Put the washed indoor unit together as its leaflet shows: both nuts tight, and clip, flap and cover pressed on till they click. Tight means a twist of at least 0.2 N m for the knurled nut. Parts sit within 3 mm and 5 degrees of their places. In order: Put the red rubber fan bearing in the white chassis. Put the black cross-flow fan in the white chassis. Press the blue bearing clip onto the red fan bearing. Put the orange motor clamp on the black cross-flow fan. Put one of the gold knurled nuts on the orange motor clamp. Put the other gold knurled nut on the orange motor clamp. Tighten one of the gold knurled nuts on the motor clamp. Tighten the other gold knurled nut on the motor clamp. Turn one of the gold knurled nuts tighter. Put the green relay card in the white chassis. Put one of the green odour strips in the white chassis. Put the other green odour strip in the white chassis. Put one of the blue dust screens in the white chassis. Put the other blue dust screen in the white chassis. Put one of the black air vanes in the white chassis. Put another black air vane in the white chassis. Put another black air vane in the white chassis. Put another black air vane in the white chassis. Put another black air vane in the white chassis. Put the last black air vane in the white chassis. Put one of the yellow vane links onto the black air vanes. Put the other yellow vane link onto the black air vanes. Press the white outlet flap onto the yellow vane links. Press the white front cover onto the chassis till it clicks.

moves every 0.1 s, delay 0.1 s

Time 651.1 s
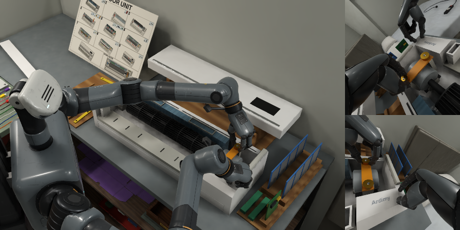C544 R552753431498598517600500510005t517531623i525561625m506544575r487540567e494714336 L560756472503600500441502581014t522471623i525437625m506443624r486457557e462722510

Lt496478493i499515495m500508496
Lt511501501i500500501m500500501
L498500500t519511504i500496501m500497501
Rt501503500 Lt517510503i500496500m500495501
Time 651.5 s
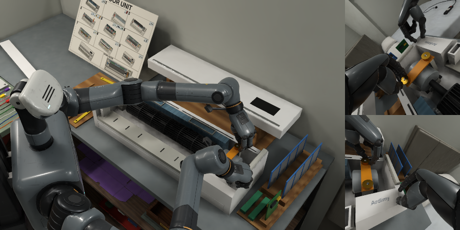C544 R553753431498598518600500510006t517530624i525561625m506544575r487540567e493714335 L561756472503600500442502581004t505463620i525439625m506447622r486457557e462721510

Lt509503500i500498499m500496500
L500501498t503501500i500498500m500497500
Lt499506500i501492499m500488500r500501504
Lt497508500i501492499m500484500r500501505
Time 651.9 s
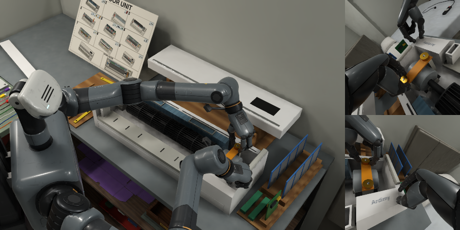C544 R552753431498598517600500510004t517532624i525561625m506544575r487540567e493714335 L560755472503600500443502582021t521475623i525434625m506440624r486457557e462722510

Rt501501500 Lt496506500r500501505
Lt497500500i500498500m500496500r500501505
Rt500501500 Lr500501504
Lr500501504
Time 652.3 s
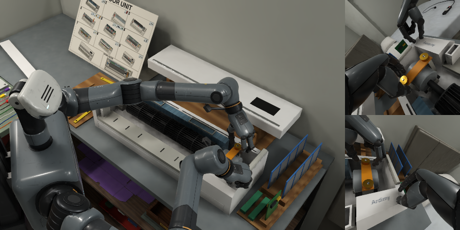C544 R552753431498598517600500510004t517532624i525561625m506544575r487540567e493714335 L560755471502600500442501582039t518481623i526427625m506425624r487459563e462722510

L501500501
hold
L501500500m500501501
L501500500
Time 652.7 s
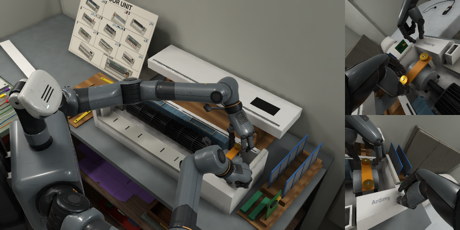C544 R552753431498598517600500510004t517532624i525561625m506544575r487540567e494714336 L560755472502600500442501582036t518479623i526427625m506427624r487459566e462722510

L502499500t499500500
hold
Rt501500500 L501500500
hold
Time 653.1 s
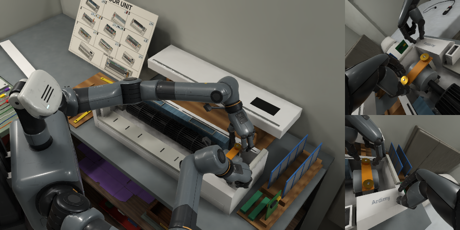C544 R552753431498598517600500510004t517532624i525561625m506544575r487540567e494714336 L560755472502600500442501582036t517479623i526427625m506428625r487459567e462721510

hold
hold
L502501501500481501500
L502501501500463501500
R500507501 L501502501500457500500
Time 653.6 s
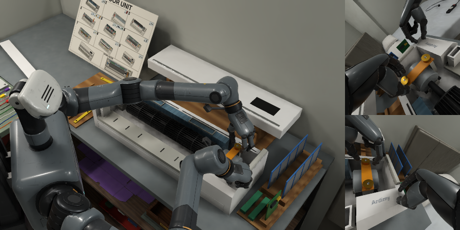C544 R552753431498598518600500510005t517531624i525561625m506544575r487540567e494714336 L560754472502600501433501574035t517479623i526427625m506428625r487459567e461722512

L501501500500456499500
L502501499500456499500
L502502499499459500500
L502503500499474500500e504499494
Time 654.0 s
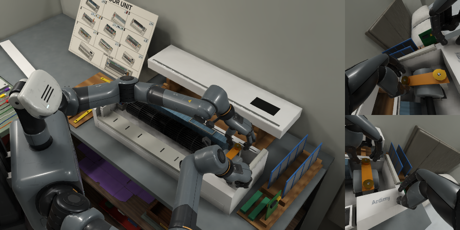C544 R552753431498598517600500510004t517532623i525561625m506544575r487540567e494714336 L560754472501600502402501518035t517479623i526427625m506428625r487459567e458725517

Rt501500501 L501504500
hold
hold
hold
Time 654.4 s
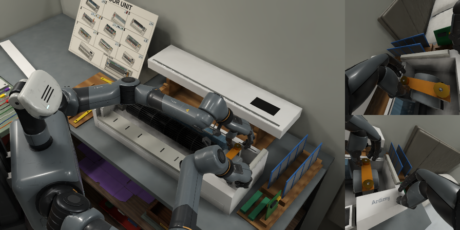C544 R552752431498598517600500510004t517532624i525561625m506544575r487540567e494714336 L560755472501600502400501495035t517479623i526427625m506428625r487459567e459725515

Rt501500500
Lt500498501i500503500m500504500
Lt500496501i500505500m500506500
Lt500496500i500505500m500506500
Lt500494500i500505500m500506500
Lt500494500i500505500m500506500
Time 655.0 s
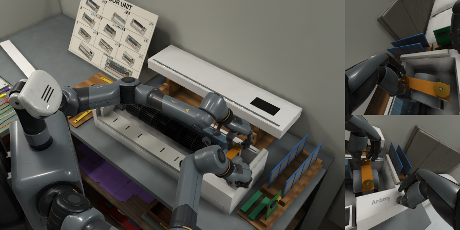C544 R552752431498598517600500510004t517532624i525561625m506544575r487540567e494714336 L560755472501600502400501495028t517476624i526431625m506433625r487459567e459725515

Lt500500499i499505500m500506500
Lt500501500i499505500m500506500
Rt501499499 Li499506500m500501500
Lt501491499i500504499m500505498
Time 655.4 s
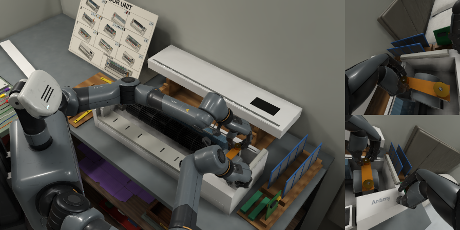C544 R552752431498598517600500510004t517532624i525561625m506544575r487540567e494714336 L560755472501600502400501495021t516476624i525437625m506439626r487459567e459725515

Lt503473492i499511496m500512494r500500498
Lt505460483i499518492m500519490r500500497
Ri500499500 Lt504467487i499515494m500515492
Rt501507499i499492498m500500498r500500498 L502501500500501500500t505467487i499517494m500516492r500500497
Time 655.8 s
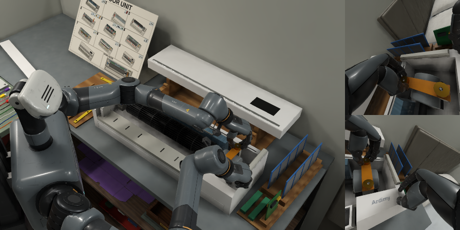C544 R552753431498598517600500510005t517531623i525561625m506544575r487540567e494714336 L560755472501600502400501495017t516473624i525439625m506441625r487459565e459725515

Rt502514496i499485494m500500497r500500497 L502501500500509500500r500500497
Rt502517495i499484493r500500497 L501501500500519500500t505463484i498519493m500518491
Rt500496502i501508502m500500502r500500502 L501501500500526500500t504464484r500500497
Rt499491503i501511504 L501501500500531500500t503468487i499517493m500516492
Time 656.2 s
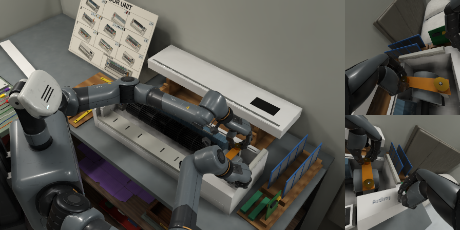C544 R552753431498598517600500510000t518539621i524550621m506544572r487540564e494714336 L560755472501600502400501509016t518472624i525438625m506441624r487459561e458725517

Rm500500502 L501501500500534500500t502464484i498520492m500517491r500499497
R500505499t499490503 L501500499500533500500t501461481i498522490m500519490
Rt499489503i500504501 L501500498500521500500t500457478i498525489m500520489r500499498
Rt499489503i500504501 L501500498500508500500r500499498
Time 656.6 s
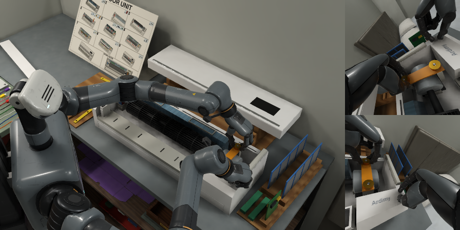C544 R552753431499598518600500510000t517537622i525558624m506544575r487540567e494714336 L560755472502600501416501554015t522471623i525438625m506442624r487459558e458724517

Rt499488503i500504501
Ri500501501 Lt499457478r500499499
Rt499488502i500499500 L501500498500502500500
Rt498489502 L500500498501510500500
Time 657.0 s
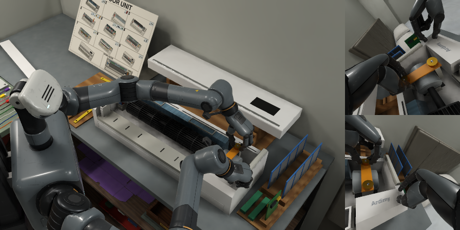C544 R553753431499598518600500510003t518534623i525563625m506544575r487540567e494714336 L560755472502600500420502560015t522472623i525438625m506443624r486458556e458724516

Rt498489502 L500500498501519501500t498457478
Rt498489502 L500500498500523501500
L500500499500522500500
L499500499500515500500t497457478
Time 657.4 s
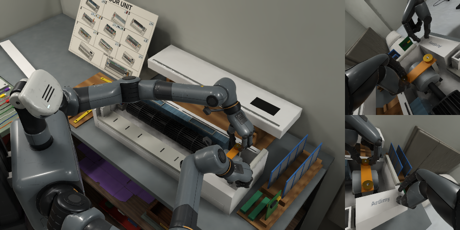C544 R553752431499598518600500510004t517532624i525561625m506544575r487540567e494714336 L560755472502600500435501576015t522471623i525438625m506443624r486457556e461722512

Rt498490501
hold
R497508499 Lt513464482i498529487m500516491
Rt497492501 L496501501t514476488i498523490m500517491
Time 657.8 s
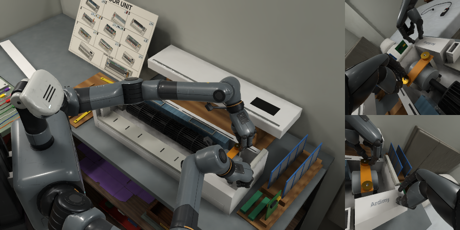C544 R553752431498598518600500510006t518530624i525561625m506544575r487540567e494714336 L561755471503600499446503584000t507452616i525442624m506448622r486457556e463720509

Rt496492501 Lt512486494i499513494m500510494r500501502
R497507500t495492501 L495501504t506508504i500496500m500494499r500503506
R497507500 Lt509527508i501485501m500483501r500501507
Rt496493501 Lt509532508i501484500m500484500r500500507
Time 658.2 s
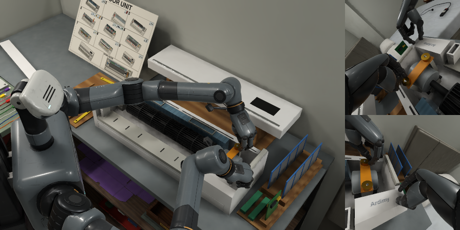C544 R553753431498598518600500509006t518530624i525561625m506544575r487540567e494714336 L562755471503600499446502584000t507449615i524442624m506443624r487459558e463720509

Lt510537508i501487500r500500506
Lt512535505i500495500
R498507499t497493501 L498507501t512526502
Lt503503500
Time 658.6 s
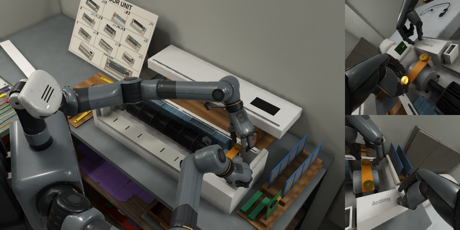C544 R552752432498598518600500510006t515531623i525561625m506544575r487540567e494714336 L560755472503600500446502584039t516482623i526427624m506428624r487459567e462720510

R500507498t499494501 L502501499t498491500i500501500
R499507497 L501500499t496488500
Rt499495501
Rt499495501 Lt499496500
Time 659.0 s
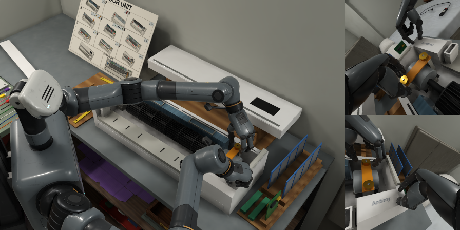C544 R552753432498598518600500510006t516530624i525561625m506544575r487540567e494714336 L560755472502600500445501584039t518483623i526427624m506427624r487459567e462720509

hold
Rt499496501
R499507499
hold
R500507500 L500501501
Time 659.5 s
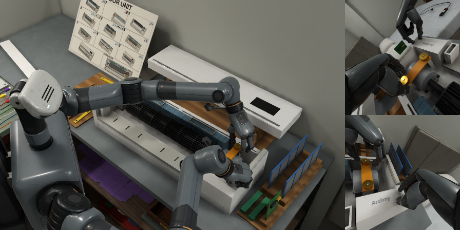C544 R552753431498598518600500510006t517531624i525561625m506544575r487540567e493714336 L560755471502600500445501584035t517479623i526427624m506427624r487459567e463720509

Rt498496501
L501500501
hold
Rt498497501
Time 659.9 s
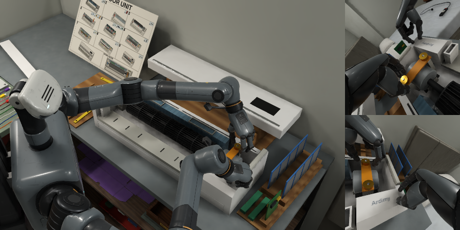C544 R552752431498598518600500510006t517530624i525561625m506544575r487540567e494714336 L560755472502600500445501584035t517479623i526427624m506427624r487459567e463720509

L501500499
L501499500
Rt498497501 L501499500
L501499500
L501499500
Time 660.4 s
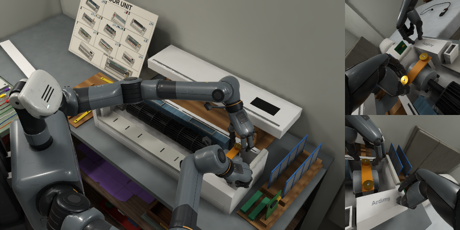C544 R552752431498598518600500510005t516531624i525561625m506544575r487540567e494714336 L560754472502600500445501584035t517479623i526427624m506427624r487459567e463720509

Rt499498500 L501499500
L501499500500497500500
L501500500500480500500
L501502500500463501500e484508525
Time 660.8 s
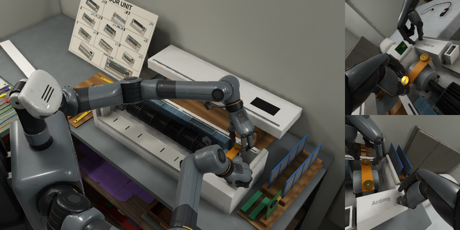C544 R552752432498598518600500510005t516531624i525561625m506544575r487540567e494714336 L560754472502600500444501583035t517479623i526427624m506427624r487459567e462720510

L501501500500456500500
L501501499500455500500
L502502498499454500500
L502502499499457500500
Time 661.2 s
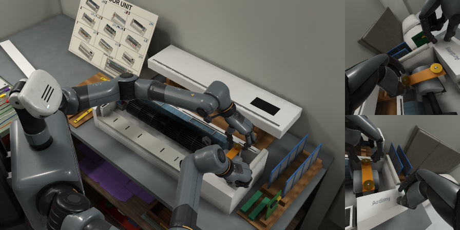C544 R552752432498598518600500510005t516531624i525561625m506544575r487540567e494714336 L560754472501600502406500535035t517479623i526427624m506427624r487459567e458723518

L502501500500473499500
hold
Rt499499500
hold
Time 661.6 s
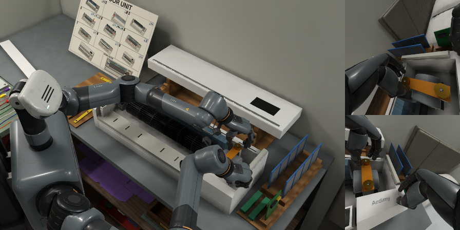C544 R552752431498598518600500510005t517531624i525561625m506544575r487540567e494714336 L560754472502600502400502494035t517479623i526427624m506427624r487459567e459723516

Rt500499500
L502503500500498501500
L502504500500497501500
L501504500
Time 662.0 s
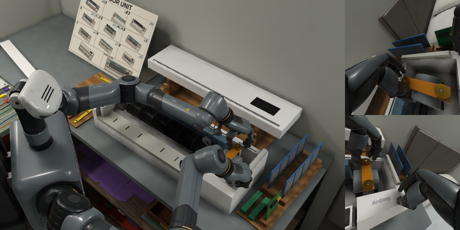C544 R552753431498598518600500510005t517531623i525561625m506544575r487540567e494714336 L560754472501600502400501493035t517479623i526427624m506427624r487459567e459723515

L501503500
hold
L501502500
hold
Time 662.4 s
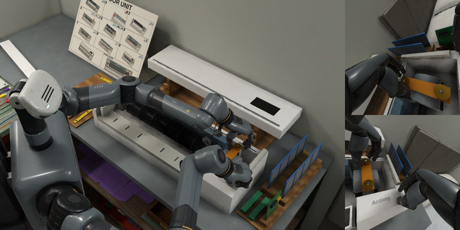C544 R552753431498598518600500510005t517531623i525561625m506544575r487540567e494714336 L560755472501600502400501492035t517479623i526427624m506427624r487459567e459724515

hold
Rt499500501 Lt500498500i500502500m500502500
Lt500496500i500504500m500505500
Lt500496500
Lt500496500i500504500m500505500
Rt500499500 Lt500496500i500504500m500505500
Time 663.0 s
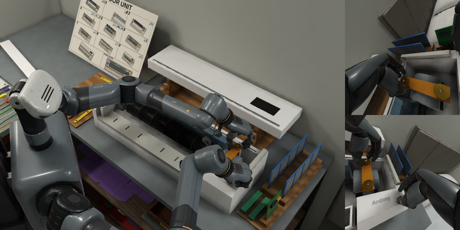C544 R552752431498598518600500510005t517532624i525561625m506544575r487540567e494714336 L560755472501600502400501492029t517476623i526431624m506431624r487459567e459724515

Lt500501500i500504500m500505500
Li500504500m500505500
Rt500499500 Li500504500m500505500
Li500504500m500505500
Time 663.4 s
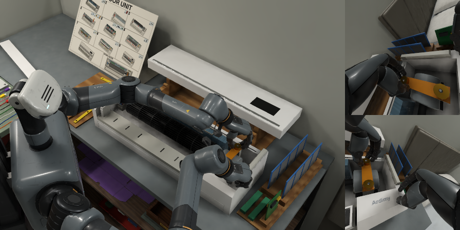C544 R552752431498598518600500510005t517531624i525561625m506544575r487540567e494714336 L560755472501600502400501492024t517476624i525435624m506437624r487459567e459724515

Li500504500m500505500
Lm500499500
Lt501485497i500506498m500507497r500500498
Lt503469490i499513495m500514493r500500497
Rt499500500 Lt504466488i499515494m500516492
L501501500500501500500t505467487i499516493r500500497
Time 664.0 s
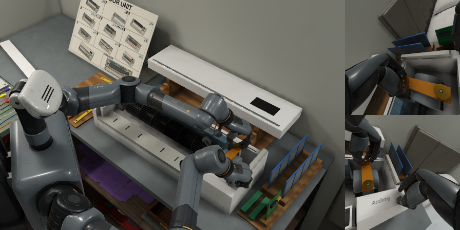C544 R552753431498598518600500510005t517531624i525561625m506544575r487540567e494714336 L560755472501600502400501492018t516474623i525439624m506441625r487459565e459724515

L501500499500509500500t506464484i499518492m500517490r500500497
L501500499500519500500t506460482i498520491m500519489r500500497
L501500499500526500500r500500497
L501500499500530500500t503467487i499518493m500516492r500500497
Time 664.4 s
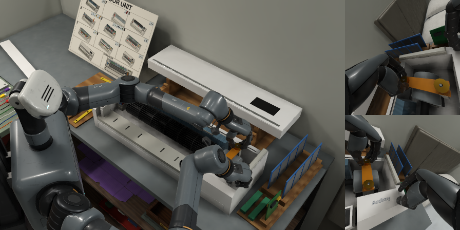C544 R552753432498598518600500510005t516531624i525561625m506544575r487540567e494714336 L560755472501600502400501507016t518473623i525439624m506442624r487459562e458724516

Rt501500500 L501500498500530500500e498495503
Rt501501500 L500500498499528500500t500464484i498521491m500517491r500499497
R500507498 L500500496499524500500t498460480i498524489m500517489
L499500496500520500500t496461481
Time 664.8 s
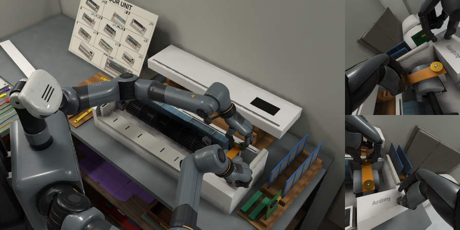C544 R552753432498598517600500510005t516531624i525561625m506544575r487540567e494714336 L560755472502600501412501548014t525471623i525437625m506444624r487459559e457723518

L499500495500512500500t493462481m500515490r500499499
L499500495500505501500i498526488
hold
Rt501501500 Lt490463481
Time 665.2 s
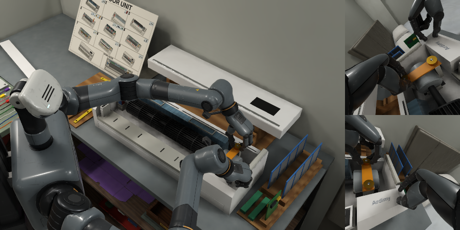C544 R552753432498598517600500510005t516531624i525561625m506544575r487540567e494714336 L560755472503600501422502562013t527470622i525437625m506445623r487458557e458722516

L499499495500502501500
L499499495500506501500
L499500495500509501500t489462481
R500507499 L499499495500510501500
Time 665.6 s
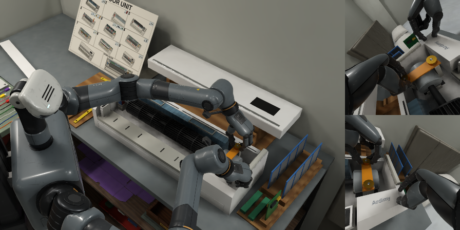C544 R552753431498598517600500510005t517531624i525561625m506544575r487540567e494714336 L560755473503600501423501564014t519471622i525436625m506445623r486458557e459722516

Rt501502500 L496499495500510501500t514466483i498527490m500515492
R499507499 L495501499500506501500t514479490m500518491
hold
R499507501t498503499 L494502503t514478489i498521490m500522488
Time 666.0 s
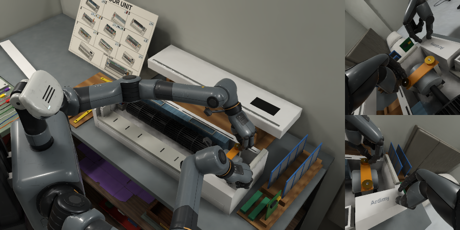C544 R553753431498598518600500509006t519530624i525561625m506544575r487540567e493714335 L562755470504600500432502573000t506451615i524446623m506446623r486458557e461721513

R499507501 Lm500523487
Lt514477488i498522490m500524486
Rt499504500 Li498523489m500525485
L495503503t515476487i498524489
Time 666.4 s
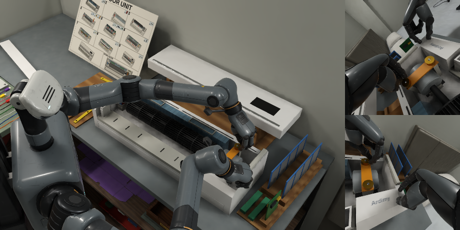C544 R553753431498598518600501510006t517530623i525561625m506544575r487540567e494714336 L561754471504600500432503574000t506450616i524445624m506445625r486458557e461721513

L498503502t515476486
Rt500504499 L500503501i498525488m500526484
R500507499t500504499 L502503503t513476486m500528484
R501507500 L504502505t512477487i499514493m500527485
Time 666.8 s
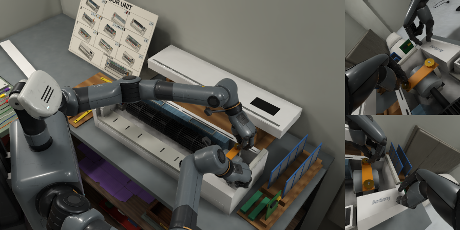C544 R552753431498598518600500510003t517533623i525561625m506544575r487540567e494714336 L561754469503600499433502574000t509449617i523455621m506445626r486458557e461721512

R502507500 L504498505t512476486i499513493m500527484
Rt499502500 L503494506t512475484i499513492m500527482
Rt499502500 L502492506t512474484i499513492
R501507499 L502495502t512473483i500506497m500525483
